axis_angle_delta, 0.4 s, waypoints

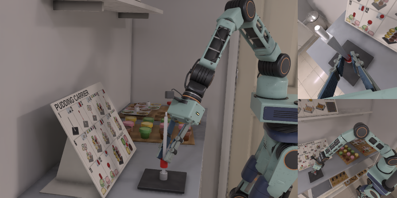R 452 581 93, 36 43 -83, 77 -64 0, 23. Base. Camera 378 1590 474, 13 -97 -20, -99 -14 3

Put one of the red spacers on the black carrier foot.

position: 0.0 0.1 -1.7; gripper: 3.8
base: 0.0 0.0 0.0
